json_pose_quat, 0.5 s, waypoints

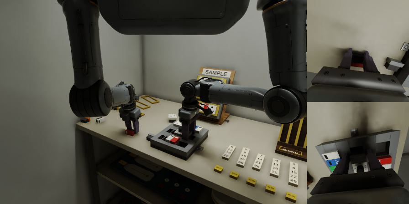R 237 -83 53, 0 -1 -100, -87 50 -1, 55. L 322 184 18, 17 -8 -98, -42 -91 0, 35. Base. Camera -560 -12 500, 93 10 -35, 10 -99 -1
{"right": {"position": [0.237, -0.083, 0.053], "rotation": [0.000, 0.502, -0.865, 0.003], "gripper": 0.055}, "left": {"position": [0.322, 0.184, 0.018], "rotation": [0.019, 0.972, -0.214, 0.090], "gripper": 0.035}, "base": [0.000, 0.000, 0.000]}

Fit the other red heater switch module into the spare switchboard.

{"right": {"position": [0.239, -0.079, 0.077], "rotation": [-0.001, 0.502, -0.865, 0.004]}, "left": {"rotation": [0.019, 0.972, -0.215, 0.090], "gripper": 0.000}}
